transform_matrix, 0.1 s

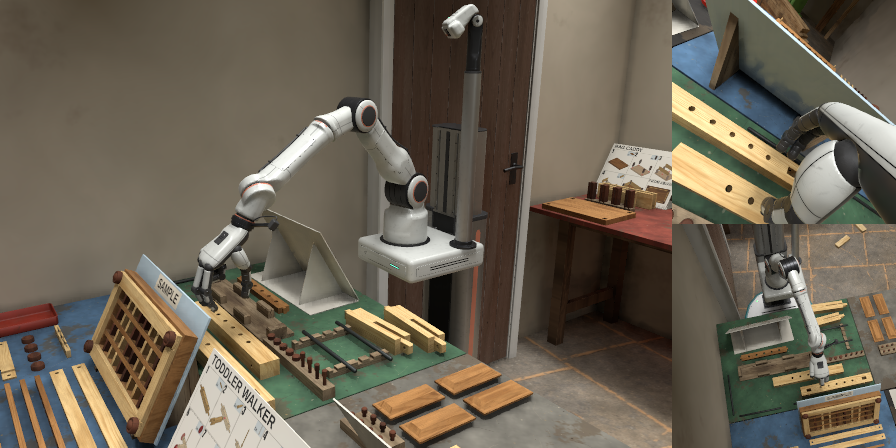R 765 131 928, -12 -2 -99, 99 -2 -12, 72, tips 21 20 176, 34 113 178, 9 113 178, -14 57 94, -31 56 85. Base. Camera 1351 1583 1595, -52 -81 -29, -84 54 0
matrix: 0.017 0.993 -0.117 0.765 1.000 -0.020 -0.020 0.131 -0.023 -0.117 -0.993 0.928; gripper: 0.072; thumb: 0.021 0.020 0.176; index: 0.034 0.113 0.178; middle: 0.009 0.113 0.178; ring: -0.014 0.057 0.094; little: -0.031 0.056 0.085
base: 0.000 0.000 0.000

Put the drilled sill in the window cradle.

matrix: 0.009 0.998 -0.064 0.792 1.000 -0.010 -0.008 0.170 -0.009 -0.064 -0.998 0.906; thumb: 0.022 0.020 0.176; little: -0.030 0.056 0.085
